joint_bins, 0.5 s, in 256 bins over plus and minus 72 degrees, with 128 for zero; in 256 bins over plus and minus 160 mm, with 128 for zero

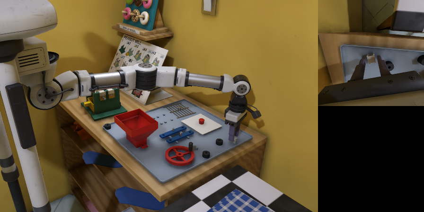R joints 9 87 93 41 90 85 29, 848 -340 33, 0 0 -100, -98 -20 0, 35. Torso joints 627. Base. Camera -77 -887 693, 61 65 -46, 73 -68 1

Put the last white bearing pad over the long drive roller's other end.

129 128 128 127 128 128 129 0 128 128 128 128
